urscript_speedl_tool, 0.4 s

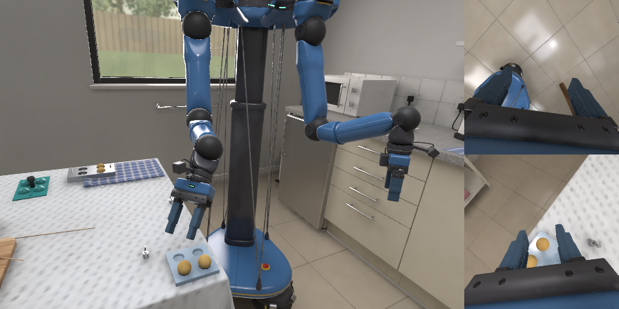R -105 399 543, -24 74 -63, -94 -1 35, 46. L 514 369 748, 3 100 -8, -42 -6 -91, 94. Base. Camera 526, 2 34 94, 100 -5 0

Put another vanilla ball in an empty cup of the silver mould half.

speedl(in_tool([-0.057, -0.021, 0.078, 0.10, 0.00, -0.12]), a=5) # right
rq_move(129) # right
speedl(in_tool([0.000, 0.000, 0.000, 0.00, 0.00, 0.00]), a=5) # left
rq_move(0) # left
set_base([0.000, 0.000, 0.000])
